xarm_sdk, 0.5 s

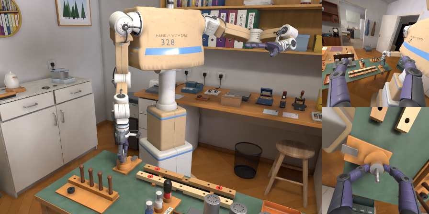R 194 -365 64, 0 -1 -100, 76 -65 0, 30, tips 0 -21 146, 0 25 147. L 373 294 557, 2 -100 -7, -97 -3 22, 126, tips 0 75 146, 0 -74 147. Base. Camera 1134 -741 666, -80 50 -33, 52 85 1
right.set_servo_cartesian([194.2, -364.5, 63.8, 179.7, 0.4, 49.2])
right.set_gripper_position(202)
right.move_thumb(0.0, -21.3, 145.5)
right.move_index(0.0, 25.2, 147.0)
left.set_servo_cartesian([373.1, 294.3, 556.6, 106.9, -76.6, -15.4])
left.set_gripper_position(850)
left.move_thumb(0.0, 74.6, 146.0)
left.move_index(0.0, -74.1, 146.5)
base.move(0.0, 0.0, 0.0)

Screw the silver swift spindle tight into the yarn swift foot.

right.set_servo_cartesian([196.2, -363.9, 64.0, 179.9, 0.1, 116.7])
right.set_gripper_position(238)
right.move_thumb(0.0, -25.4, 145.5)
right.move_index(0.0, 26.7, 146.9)
left.set_servo_cartesian([373.6, 294.1, 556.5, 107.2, -76.6, -15.6])
base.move(0.3, 0.0, 0.0)
